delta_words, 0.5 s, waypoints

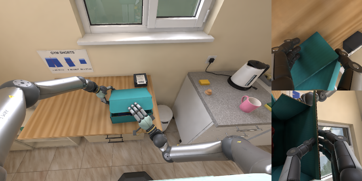R -16 554 361, -64 -35 69, 4 -90 -43, 0, tips 0 -10 144, 23 7 146, 0 5 147, -23 3 144. L -195 705 560, 50 83 26, 38 -47 79, 90, tips 0 57 144, 23 -50 147, 0 -50 147, -23 -54 146. Base. Camera 768, 0 75 66, 100 0 0

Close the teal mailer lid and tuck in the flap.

R left 2 down 11 away 2 tipaway 4t500521489i500480490m500489495r500487493 L right 5 down 2 near 10 cw 1 close 15t500495501i500500500m500500500r500501501 B500500500
